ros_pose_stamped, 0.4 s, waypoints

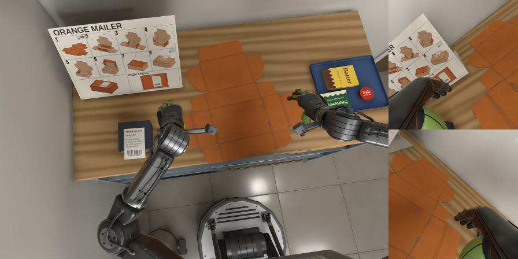R 522 -122 191, -5 0 -100, 100 5 -5, 96, tips 15 -18 120, 21 109 122, 4 110 123, -13 110 120, -27 105 102. L 541 274 186, -5 -1 -100, -100 -5 5, 96, tips 15 18 120, 21 -109 122, 4 -110 124, -13 -111 120, -28 -108 100. Base. Camera 309 257 1026, 24 -4 -97, -13 -99 1
right_pose: {position: {x: 0.5217, y: -0.1221, z: 0.1910}, orientation: {x: -0.689, y: -0.725, z: 0.015, w: 0.019}}
right_gripper: {position: 0.0960}
right_thumb: {thumb_x: 0.0148, thumb_y: -0.0183, thumb_z: 0.1202}
right_index: {index_x: 0.0210, index_y: 0.1093, index_z: 0.1223}
right_middle: {middle_x: 0.0039, middle_y: 0.1102, middle_z: 0.1232}
right_ring: {ring_x: -0.0125, ring_y: 0.1102, ring_z: 0.1202}
right_little: {little_x: -0.0272, little_y: 0.1047, little_z: 0.1019}
left_pose: {position: {x: 0.5405, y: 0.2742, z: 0.1858}, orientation: {x: 0.725, y: -0.688, z: -0.015, w: 0.022}}
left_gripper: {position: 0.0960}
left_thumb: {thumb_x: 0.0147, thumb_y: 0.0183, thumb_z: 0.1200}
left_index: {index_x: 0.0209, index_y: -0.1091, index_z: 0.1223}
left_middle: {middle_x: 0.0040, middle_y: -0.1096, middle_z: 0.1237}
left_ring: {ring_x: -0.0125, ring_y: -0.1111, ring_z: 0.1199}
left_little: {little_x: -0.0282, little_y: -0.1078, little_z: 0.0998}
base: {forward: 0.0000, left: 0.0000, turn_left: 0.000}

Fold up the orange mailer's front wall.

right_pose: {position: {x: 0.5886, y: -0.1509, z: 0.1310}, orientation: {x: -0.676, y: -0.736, z: 0.024, w: 0.028}}
right_thumb: {thumb_x: 0.0149, thumb_y: -0.0155, thumb_z: 0.1216}
right_index: {index_x: 0.0210, index_y: 0.1083, index_z: 0.1223}
right_middle: {middle_x: 0.0039, middle_y: 0.1091, middle_z: 0.1232}
right_ring: {ring_x: -0.0126, ring_y: 0.1099, ring_z: 0.1204}
right_little: {little_x: -0.0282, little_y: 0.1067, little_z: 0.1009}
left_pose: {position: {x: 0.5751, y: 0.2294, z: 0.1058}, orientation: {x: 0.736, y: -0.676, z: -0.024, w: 0.029}}
left_thumb: {thumb_x: 0.0147, thumb_y: 0.0149, thumb_z: 0.1216}
left_index: {index_x: 0.0209, index_y: -0.1095, index_z: 0.1226}
left_middle: {middle_x: 0.0039, middle_y: -0.1091, middle_z: 0.1240}
left_ring: {ring_x: -0.0126, ring_y: -0.1102, ring_z: 0.1205}
left_little: {little_x: -0.0282, little_y: -0.1070, little_z: 0.1003}
base: {forward: 0.0003, left: 0.0002, turn_left: 0.000}
